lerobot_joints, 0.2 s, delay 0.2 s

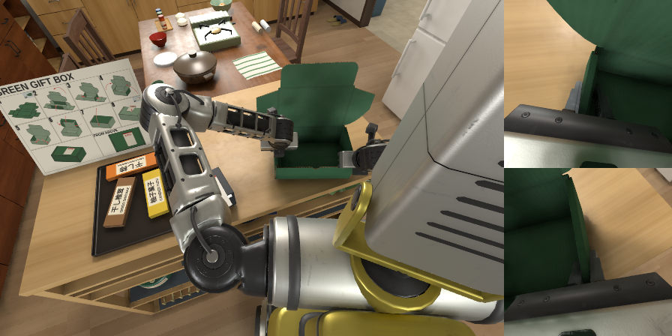R joints 85 37 -104 124 41 -78 94, 439 -100 34, 57 3 -82, 5 -100 0, 9. L joints 105 32 -125 111 61 -59 95, 488 132 32, 47 3 -88, 5 -100 0, 23. Torso joints 395. Base. Camera -43 149 662, 58 8 -81, 7 -100 -5
{"right_j1.pos": 84.5, "right_j2.pos": 36.9, "right_j3.pos": -104.5, "right_j4.pos": 124.3, "right_j5.pos": 40.5, "right_j6.pos": -78.3, "right_j7.pos": 94.2, "right_grip.pos": 8, "left_j1.pos": 105.3, "left_j2.pos": 31.5, "left_j3.pos": -124.9, "left_j4.pos": 111.4, "left_j5.pos": 60.6, "left_j6.pos": -59.0, "left_j7.pos": 94.8, "left_grip.pos": 21, "t1.pos": 395.0, "forward.pos": 0.0, "left.pos": 0.0, "turn_left.pos": 0.0}

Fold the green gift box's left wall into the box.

{"right_j1.pos": 84.3, "right_j2.pos": 37.0, "right_j3.pos": -104.6, "right_j4.pos": 124.5, "right_j5.pos": 39.7, "right_j6.pos": -78.0, "right_j7.pos": 94.3, "right_grip.pos": 4, "left_j1.pos": 105.4, "left_j2.pos": 32.9, "left_j3.pos": -125.4, "left_j4.pos": 112.8, "left_j5.pos": 55.4, "left_j6.pos": -59.2, "left_j7.pos": 97.3, "left_grip.pos": 0, "t1.pos": 395.0, "forward.pos": 0.0, "left.pos": 0.0, "turn_left.pos": 0.0}
